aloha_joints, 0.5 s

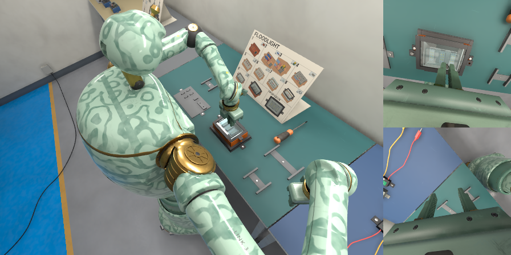R joints 60 99 -63 129 117 -95 3, 307 -428 190, 0 0 -100, -84 54 0, 52. L joints 98 8 -111 107 108 -83 121, 359 -11 109, 1 1 -100, -4 -100 -1, 8. Torso joints 346. Base. Camera 36 -443 855, 17 57 -81, 84 -51 -18
[1.704, 0.137, -1.944, 1.863, 1.888, -1.442, 2.119, 0.07, 1.054, 1.728, -1.099, 2.260, 2.047, -1.663, 0.057, 0.47, 0.346, 0.000, 0.000, 0.000]

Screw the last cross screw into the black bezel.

[1.709, -0.079, -1.980, 1.643, 1.946, -1.368, 2.804, 0.05, 1.052, 1.725, -1.101, 2.259, 2.044, -1.661, 0.058, 0.47, 0.347, 0.000, 0.000, 0.000]
